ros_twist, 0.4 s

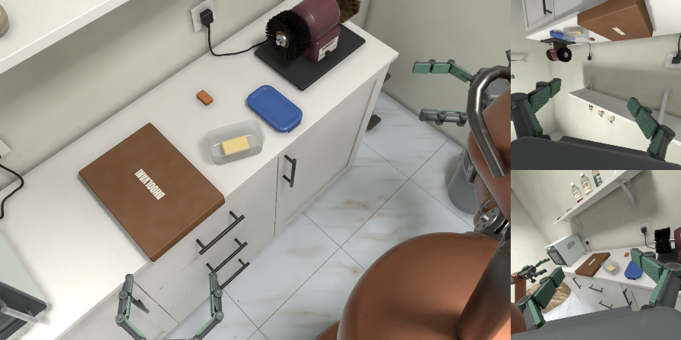R 436 -325 1118, 77 64 -7, 62 -77 -16, 138. L 503 288 1043, 78 -62 -8, 62 75 21, 138. Camera 237 305 1809, 37 -32 -87, -68 -73 -2

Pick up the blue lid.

right_twist: {linear: {x: 0.000, y: 0.000, z: 0.000}, angular: {x: 0.00, y: 0.00, z: 0.00}}
right_gripper: {position: 0.138}
left_twist: {linear: {x: 0.118, y: -0.181, z: -0.052}, angular: {x: 0.69, y: -0.27, z: 0.05}}
left_gripper: {position: 0.138}
